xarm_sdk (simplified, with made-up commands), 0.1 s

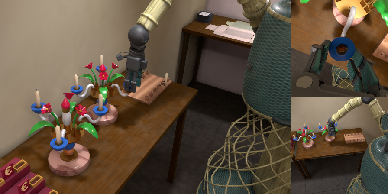R 727 82 208, 4 2 -100, -33 -94 -3, 51. Base. Camera 726 1263 885, -4 -85 -53, -100 0 8
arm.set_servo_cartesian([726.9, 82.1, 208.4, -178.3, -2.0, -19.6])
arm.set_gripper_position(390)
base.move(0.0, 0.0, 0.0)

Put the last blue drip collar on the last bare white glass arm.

arm.set_servo_cartesian([727.1, 81.9, 206.3, -178.3, -2.0, -19.6])
arm.set_gripper_position(316)
